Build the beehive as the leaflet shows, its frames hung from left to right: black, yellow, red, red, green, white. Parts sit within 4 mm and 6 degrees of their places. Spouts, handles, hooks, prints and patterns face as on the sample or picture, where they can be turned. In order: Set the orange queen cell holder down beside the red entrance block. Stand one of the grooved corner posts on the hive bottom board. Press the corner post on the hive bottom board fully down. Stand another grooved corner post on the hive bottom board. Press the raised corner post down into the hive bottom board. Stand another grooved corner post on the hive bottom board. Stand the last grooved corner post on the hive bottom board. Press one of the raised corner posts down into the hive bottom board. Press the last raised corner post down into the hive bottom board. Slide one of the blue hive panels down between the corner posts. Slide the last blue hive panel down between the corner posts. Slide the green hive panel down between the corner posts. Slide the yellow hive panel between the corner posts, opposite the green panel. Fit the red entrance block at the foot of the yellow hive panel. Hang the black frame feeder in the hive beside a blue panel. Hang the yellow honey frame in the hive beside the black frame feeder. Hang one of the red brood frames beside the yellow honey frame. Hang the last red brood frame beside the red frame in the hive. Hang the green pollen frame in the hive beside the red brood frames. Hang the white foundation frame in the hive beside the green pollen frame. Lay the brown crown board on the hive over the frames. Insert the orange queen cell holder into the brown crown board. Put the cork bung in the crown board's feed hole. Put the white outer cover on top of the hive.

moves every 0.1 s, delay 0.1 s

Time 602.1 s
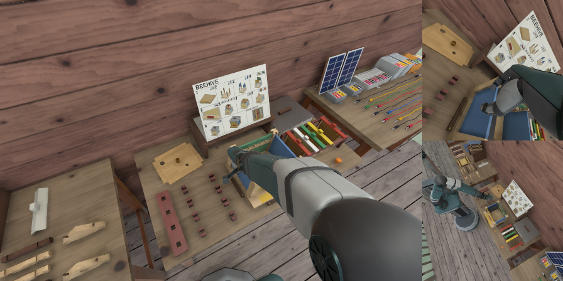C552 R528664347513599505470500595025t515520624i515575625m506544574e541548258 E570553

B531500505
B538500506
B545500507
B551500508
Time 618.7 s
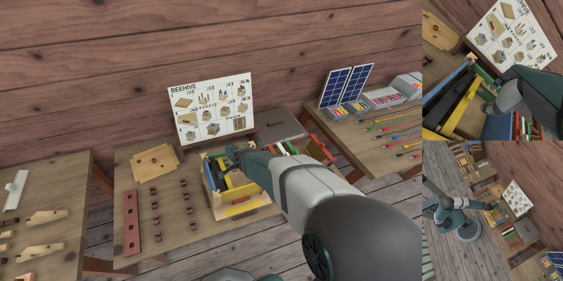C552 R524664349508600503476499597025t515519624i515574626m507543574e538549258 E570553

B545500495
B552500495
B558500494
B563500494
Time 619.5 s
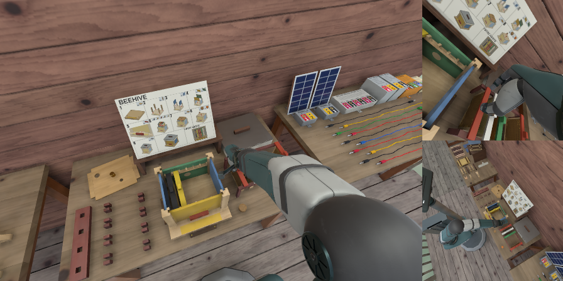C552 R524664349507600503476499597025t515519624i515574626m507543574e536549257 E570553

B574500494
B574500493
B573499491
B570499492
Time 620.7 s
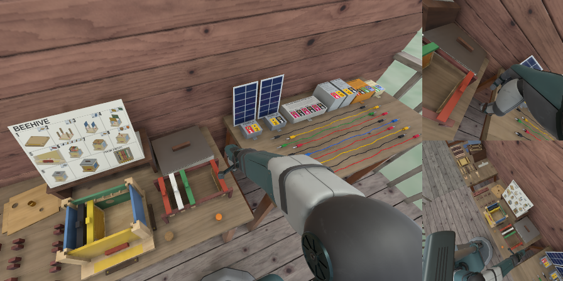C552 R524664349507600503476499597025t515519624i515574626m507543574e537549258 E570553

B516500498
hold
hold
hold
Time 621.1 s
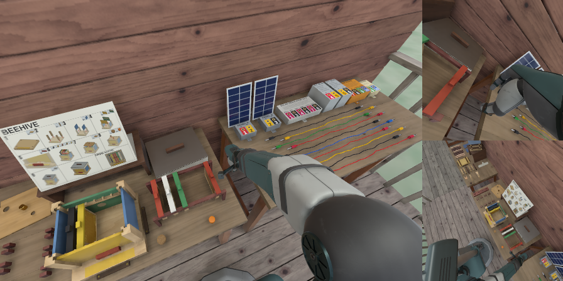C552 R524664349507600503476499597025t515519624i515574626m507543574e539549258 E570553

hold
hold
hold
hold
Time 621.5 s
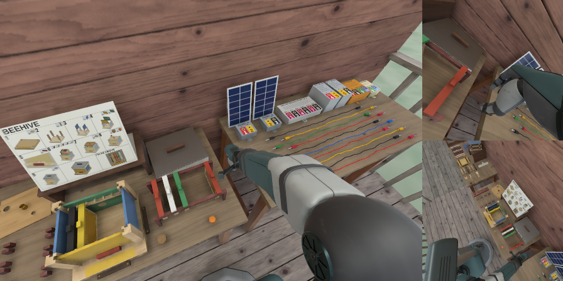C552 R524664349507600503476499597025t515519624i515574626m507543574e539549259 E570553

R491506499500498500500
R481514498500496500500
R468524497500493499500
R461530496500491499500
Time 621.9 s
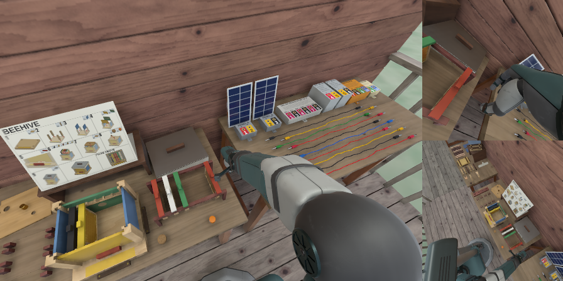C552 R519668348508600503472499596025t515519624i515574626m507543574e538551260 E570553

R463530496501492499500
R471527496501494500500
R482523497
R492519498500499500500
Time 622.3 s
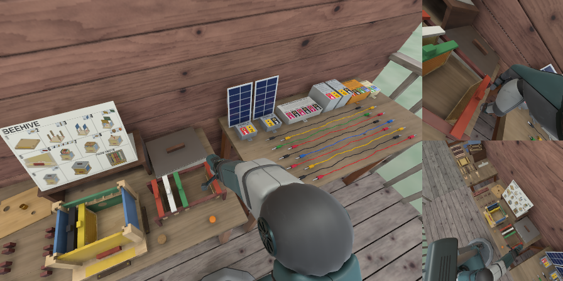C552 R506680347508600505462499593025t515519624i515574626m507543574e531558266 E570553

R498511499
R499504500
hold
R500500500500500500500
Rt500505500i500494500
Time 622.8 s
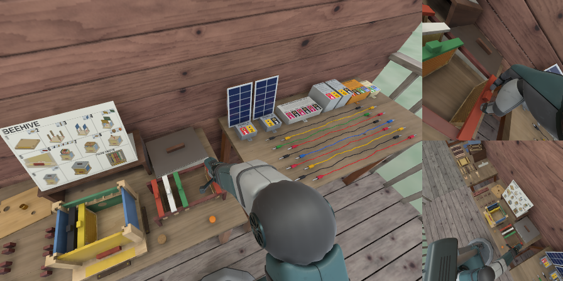C552 R504684347508600504462499592025t515519624i515574626m507543574e529561268 E570553

R500500500
Rt500505500i500494500
Rt500504500i500494500
Rt500504500i500494500
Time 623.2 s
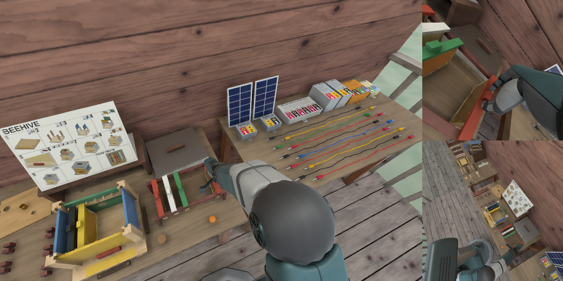C552 R504684347508600504462499592017t515524624i515568626m507543574e529561268 E570553

Rt500504500i500494500
Rt500505500i500494500
Rt500505500i500494500
Rt500503499i500496499
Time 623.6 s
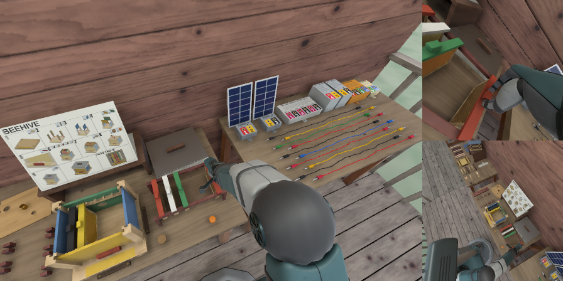C552 R504684347508600504462499592010t515528625i515562626m507543574e529561268 E570553

Rt501509497i502490496m500500498
Rt501515495i502485494m500500497
R500498500t502516495i503485494m500500497
R500490500t501517496i502485495m500500497
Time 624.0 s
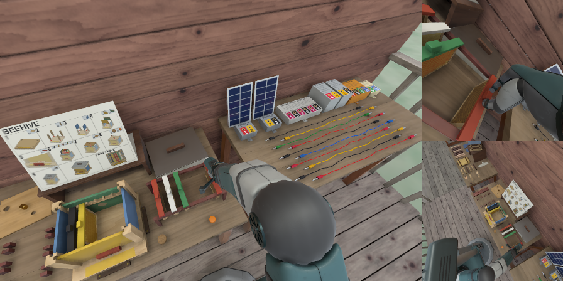C552 R504684347508600504462499592008t515529624i516560625m507544572e529561268 E570553

R500481499t501516496m500500497
R500471499m500500497
R500464499i503484494m500500497
R500456499
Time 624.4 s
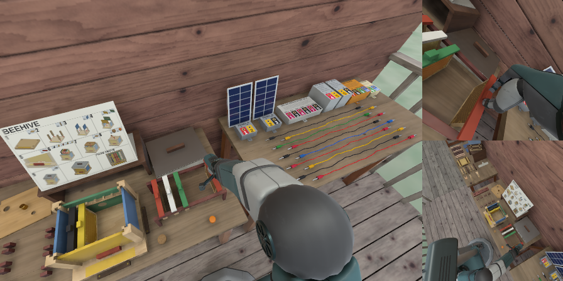C552 R504675347508600504462499592008t515529624i515561626m507544569e530557265 E570553

R500450498m500500497
R501447495
R503448492m500500497
R503450490
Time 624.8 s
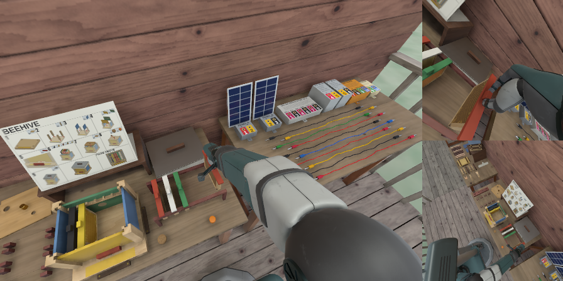C552 R505655345508600505462499592008t515529624i516560625m507544566e533547254 E570553

R503454489
R502464491m500501498
R502476494
R501488498
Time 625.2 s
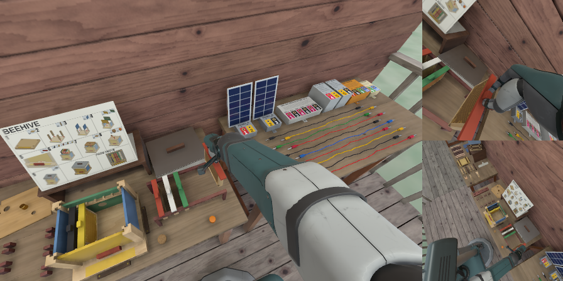C552 R506638342508600505462499592008t515529624i516560625m507544563e536539243 E570553

hold
hold
hold
hold
B496500499
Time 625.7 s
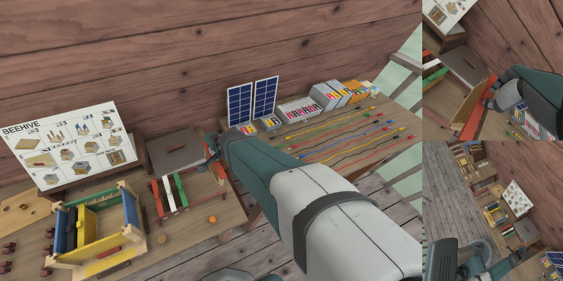C552 R506636341508600504462499592009t515529624i516560625m507545563e537538241 E570553

B488500499
R499499499 B479500498
B471500498
B463500497
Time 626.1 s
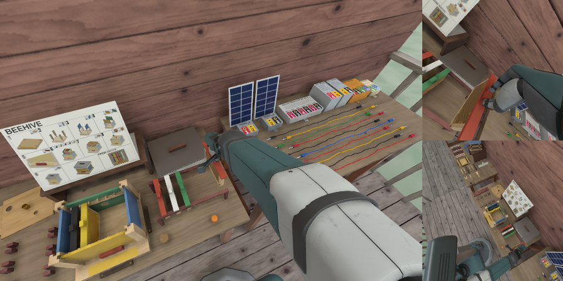C552 R506636341508600504462499592009t515529624i516560625m507545563e536538241 E570553

B455500496
B449500495
B443500494
Rt502516495i502485495 B438500493
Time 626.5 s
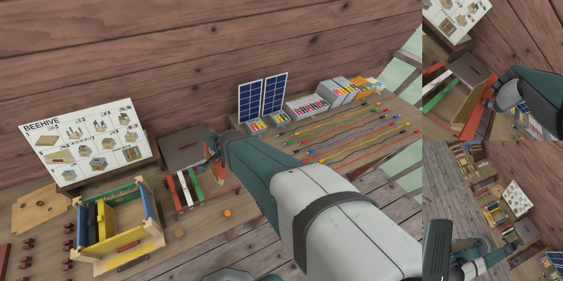C552 R506636341508600504462499592009t515529624i516560625m507545563e537538241 E570553

B433501493
B430501493
B428500494
B427500495
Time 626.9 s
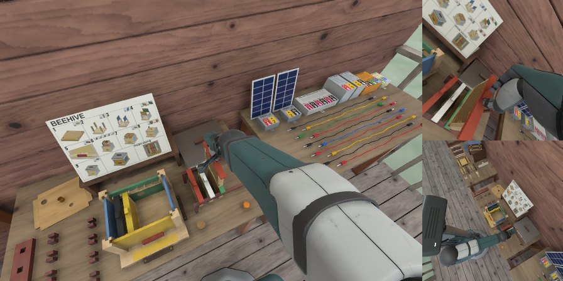C552 R506636341508600504462499592008t515529624i516561626m507545563e537538241 E570553

B426501493
B427501492
B429501494
B432500495
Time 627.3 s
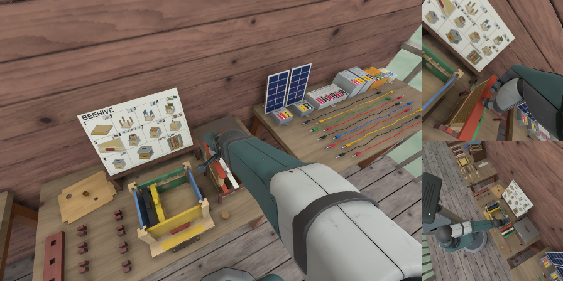C552 R506636341508600504462499592008t515529624i516561626m507545563e537538241 E570553

B436500495
B442500495
B447500494
B453500495
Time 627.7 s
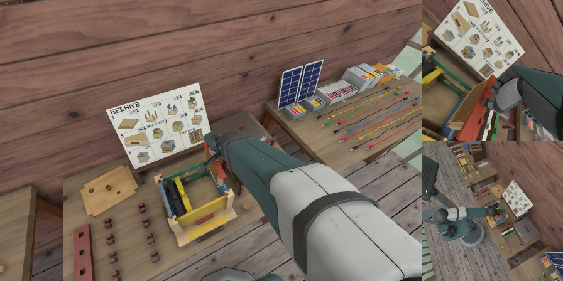C552 R506636341508600504462499592008t515529624i516561626m507545563e537538241 E570553

B460500495
B469500496
B477500498
B486500499
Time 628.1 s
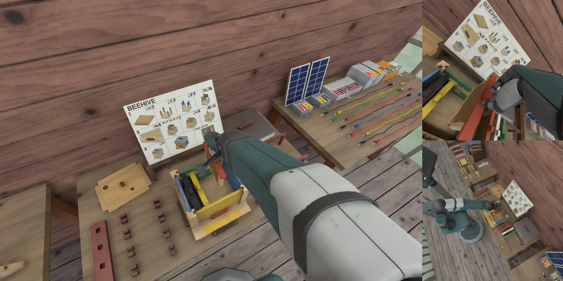C552 R506636341508600504462499592008t515529624i516561626m507545563e537538241 E570553

hold
hold
hold
R495505491500498500500 B500500500
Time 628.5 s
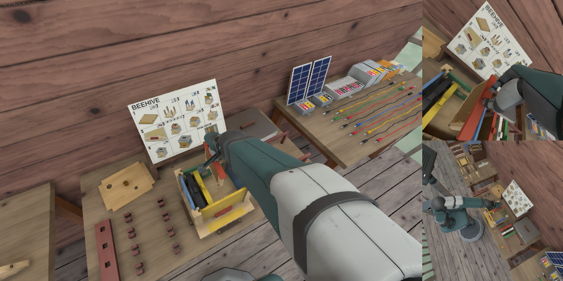C552 R506636341508600504462499592008t515529624i516561626m507545563e537538241 E570553

R489513482501495499500
R488529480501494499500
R490542484501495499500
R494552491
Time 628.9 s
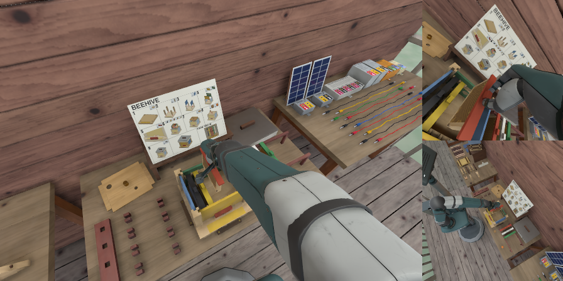C552 R503642336509599506457499590008t515529624i516561626m507545563e536538241 E570553

R497551496
R498541499
R499528499
R500514499
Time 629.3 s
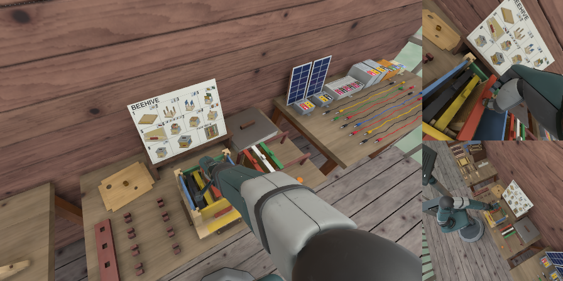C552 R501662334509599506455499589008t515530624i516561626m507545563e532544250 E570553

hold
hold
R500499500
hold
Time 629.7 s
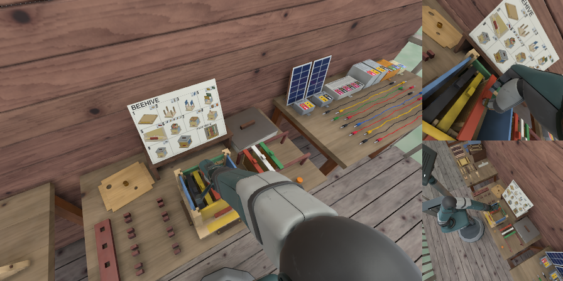C552 R501666333509599506455499589008t515530624i516561626m507545563e531546252 E570553

hold
hold
R500501500500499499500
R500504501
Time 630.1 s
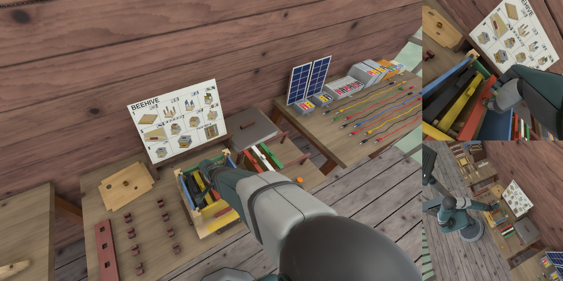C552 R501666334509599506455499589008t515530624i516561626m507545563e531546253 E570553

R500506501
R500508500
R500510499
R500512499
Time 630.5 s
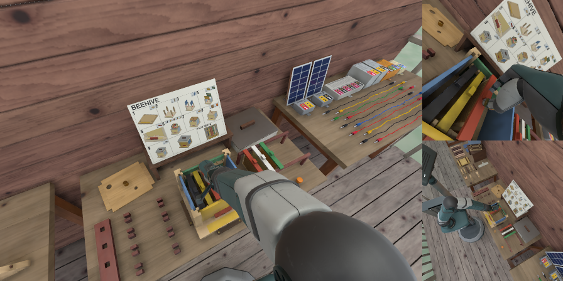C552 R501668334510599506454499589008t515530624i516561626m507545563e530547254 E570553

R500512500
R500511500
R500510500
R500509500
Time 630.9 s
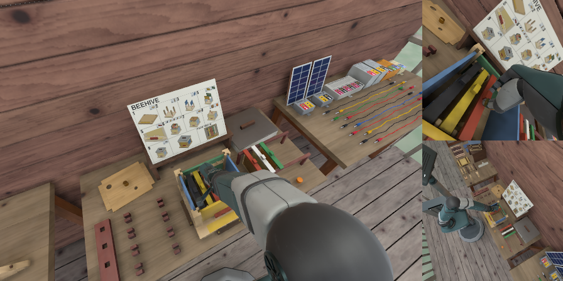C552 R501673334510599506454499589008t515530624i516561626m507545563e529550257 E570553

R500505500
hold
hold
Rt501508498i501492497
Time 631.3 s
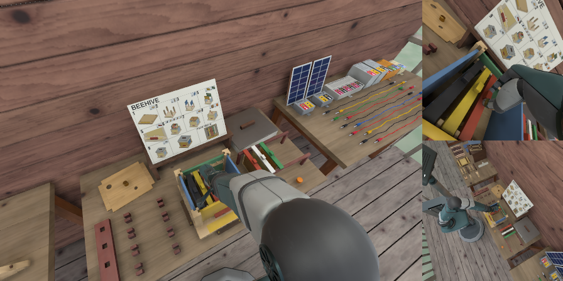C552 R501676334510599506454499589008t515530624i516561626m507545563e529551259 E570553

Rt500499500i500499500
Rt500498500i500502500
Rt500496500i500504500
Rt500490500i500512500m500500502
Rt500489500i500513500m500497504
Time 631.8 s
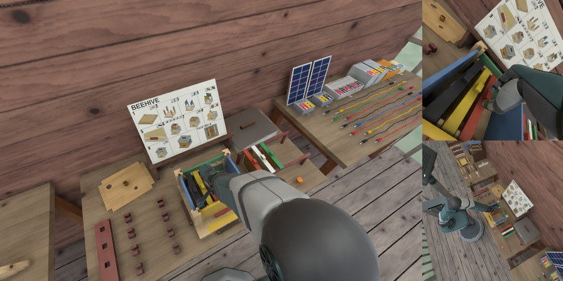C552 R501676334510599506454499589014t515526624i515564626m507545563e529551259 E570553

Rt500494500i500509500m500499508
Rt500499500i500503500m500499507
Rm499500506
Ri500499500m499500504
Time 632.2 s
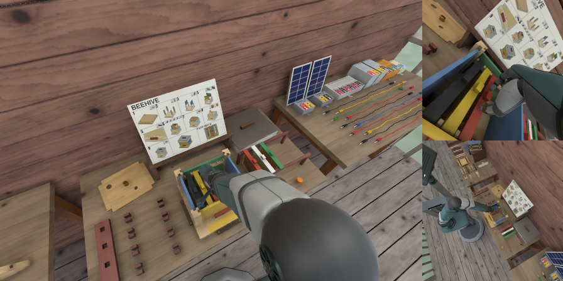C552 R501676334510599506454499589026t515518624i515575626m507543571e529551259 E570553

hold
hold
R500495500
R500486500
R499478501499502501500
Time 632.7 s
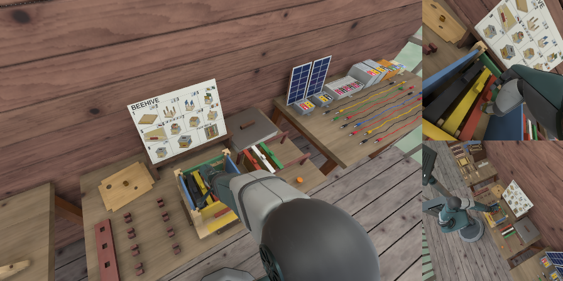C552 R501675334510599506454499589025t515519624i515575626m506543574e529551258 E570553

R497472502498504503500
R494475505498506505500
R492486506498508506500
R494495505498507505500
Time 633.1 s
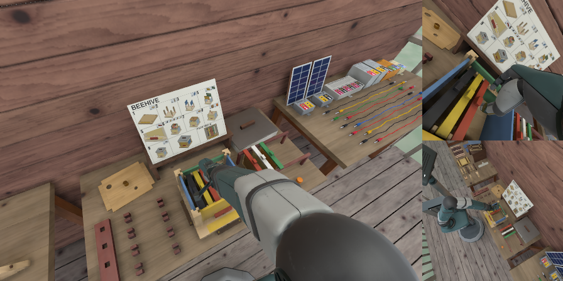C552 R500665335506600504459499591025t515519624i515575626m506543574e531547253 E570553

R497499503499504503500
hold
hold
hold
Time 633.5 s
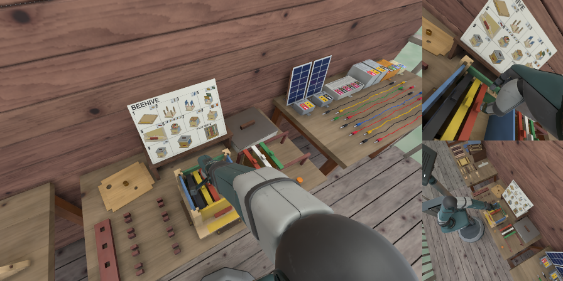C552 R498664336501600502465499594025t515519624i515575626m506543574e530547253 E570553

B505500501
B515500502
B528500504
B539500506
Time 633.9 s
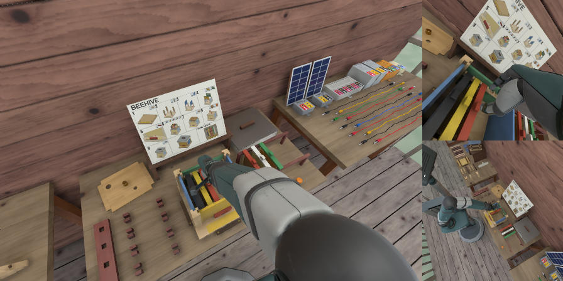C552 R498664336502600502465499594025t515519624i515575626m506543574e531547254 E570553

B549500508
B557501510
B563501511
B566501510
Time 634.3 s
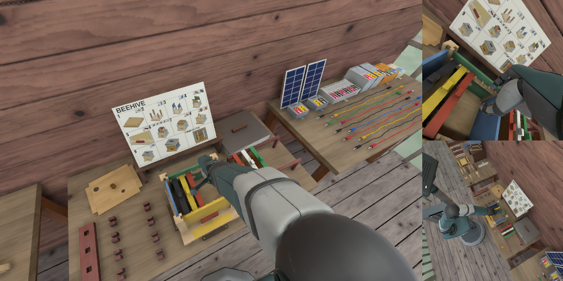C552 R498664336502600502465499594025t515519624i515575626m506543574e531547253 E570553

B568501509
B569501510
B567501509
B563500508
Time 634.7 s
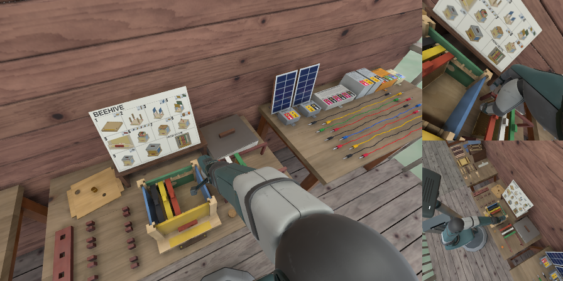C552 R498664336502600502465499594025t515519624i515575626m506543574e530547253 E570553

B556500508
B548500508
B538500508
B528500505
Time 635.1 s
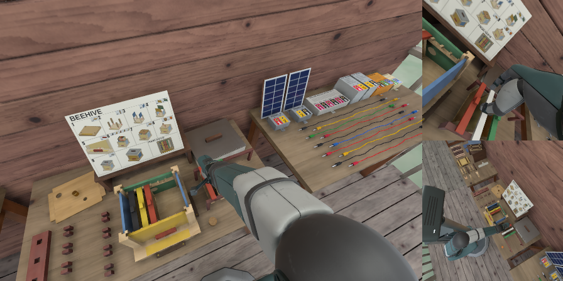C552 R498664336501600502465499594025t515519624i515575626m506543574e530547253 E570553

B516500503
hold
hold
hold
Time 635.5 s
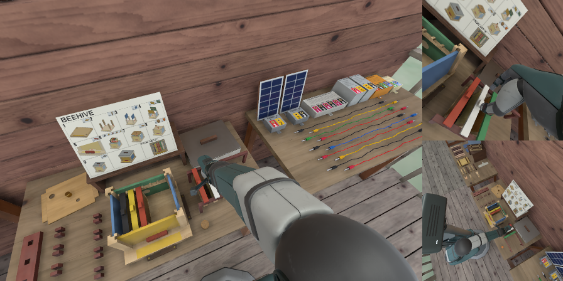C552 R498664336501600502465499594025t515519624i515575626m506543574e530547253 E570553

hold
hold
hold
hold
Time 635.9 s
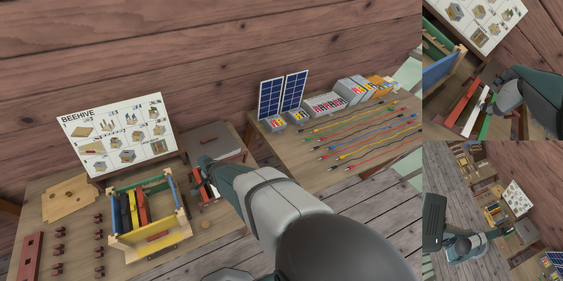C552 R498664336501600502465499594025t515519624i515575626m506543574e530547253 E570553

hold
R497507500
R492516501500499500500
R487527502500498500500
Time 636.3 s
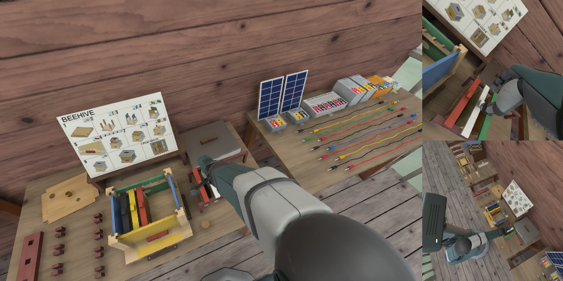C552 R498665336501600502465499594025t515519624i515575626m506543574e530547254 E570553

R485533503500498501500
R488531502
R492526501
R496520501
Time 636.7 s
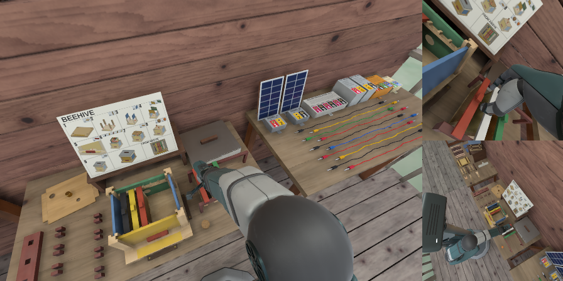C552 R492677337501600502463499593025t515519624i515575626m506543574e526555261 E570553

R498516500
R499510500
hold
hold
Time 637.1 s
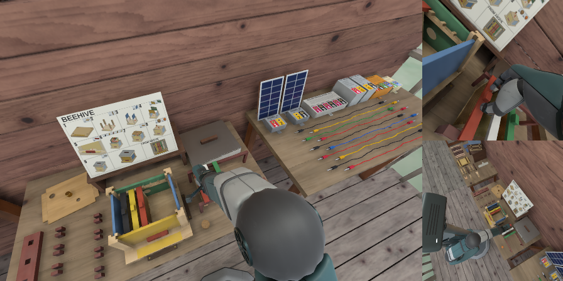C552 R491684337500600502462499593025t515519624i515575626m506543574e524559265 E570553

hold
R501499499499499499500t500505500i500494500
hold
R500499499499499499500t500505500i500493500
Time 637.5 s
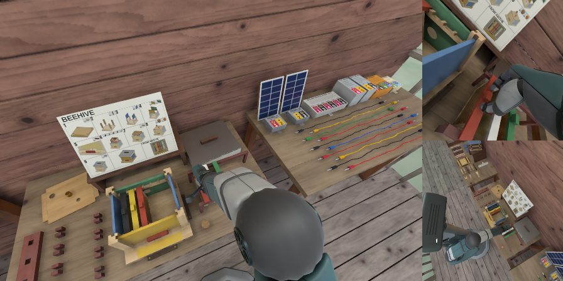C552 R491684337501600501462500592021t515521624i515572626m506543574e524559265 E570553

R500499500t500504500i500493500
Rt500504500i500493500
Rt500504500i500493500
Rt499504500i500493500
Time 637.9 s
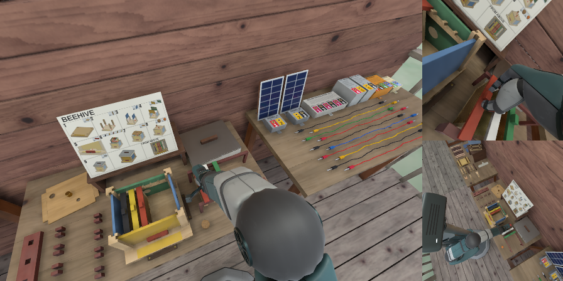C552 R491684337502600500461500592012t515526624i516564626m506543574e524559265 E570553

Rt500505500i501493500
Rt500503499i501494498
Rt501510497i502489496m500500498
R500499500t501516495i502485493m500500497
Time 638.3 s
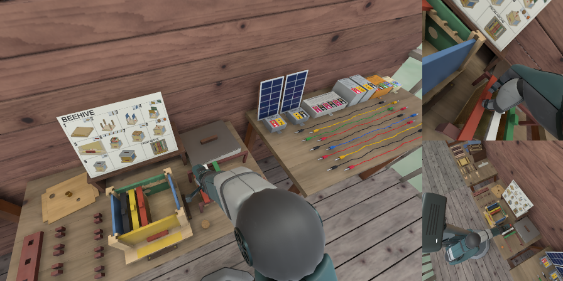C552 R491684337502600500461500592010t515527625i516560626m506543574e524559265 E570553

R500491500t502517495i502485494
R500482500t502518495i503484494m500500497
R500472499m500500497
R500464499t502517495m500500497
